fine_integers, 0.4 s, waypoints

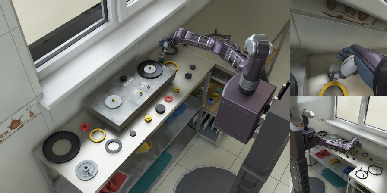R 657 -329 81, 24 29 -93, 76 -65 0, 46, tips 12 10 104, 20 68 105, 5 68 105, -9 34 56, -18 33 50. Base. Camera -133 854 1232, 41 -53 -74, -79 -61 0
65699,-32853,8105,-26614,-12353,-5131,4551,1219,1008,10444,2025,6801,10493,512,6837,10515,-851,3405,5553,-1815,3294,5014,0,0,0

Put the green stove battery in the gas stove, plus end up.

65648,-32835,4994,-26609,-12351,-5127,4576,1222,952,10419,1996,6800,10466,509,6889,10521,-855,3402,5519,-1804,3302,5030,7,2,0
